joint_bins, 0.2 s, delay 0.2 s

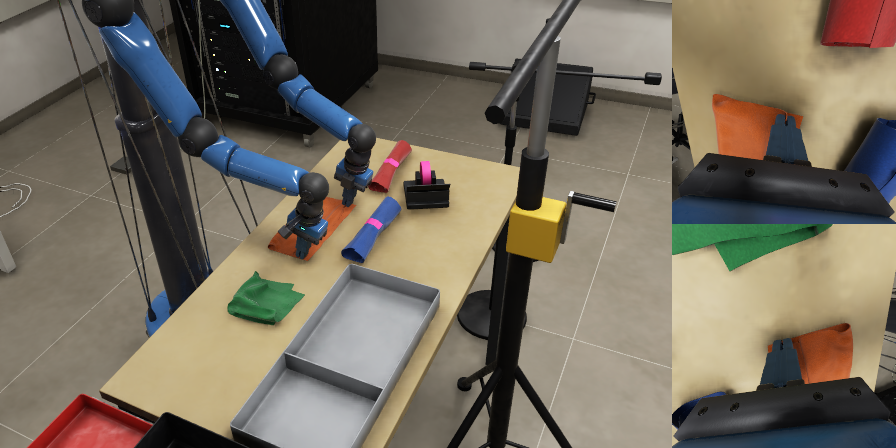R joints -4 23 58 1 -95 -85, 508 -180 21, -24 1 -97, -97 2 24, 2. L joints -16 29 49 4 -91 -75, 514 74 21, -24 1 -97, 97 -2 -24, 2. Torso joints 840. Base. Camera 1289 -1346 1165, -40 69 -60, 89 46 -6

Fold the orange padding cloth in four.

128 128 128 128 128 128 46 128 128 129 128 127 128 46 128 128 128 128
